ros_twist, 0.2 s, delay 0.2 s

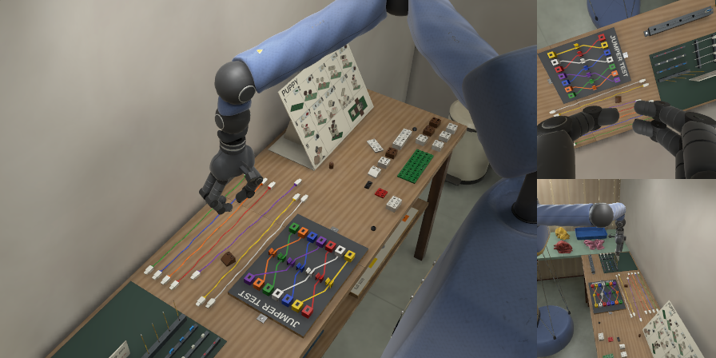R 721 -68 328, 1 6 -100, 24 97 6, 19, tips 0 -22 159, 15 20 160, -15 20 160. Base. Camera -80 654 1445, 49 -52 -69, -73 -68 -1

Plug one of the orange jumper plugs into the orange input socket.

twist: {linear: {x: -0.035, y: -0.176, z: -0.074}, angular: {x: -0.01, y: 0.02, z: -0.11}}
gripper: {position: 0.019}
thumb: {thumb_x: 0.000, thumb_y: 0.000, thumb_z: 0.000}
index: {index_x: 0.000, index_y: 0.000, index_z: 0.000}
middle: {middle_x: 0.000, middle_y: 0.000, middle_z: 0.000}
cmd_vel: {linear: {x: 0.000, y: 0.000}, angular: {z: 0.00}}
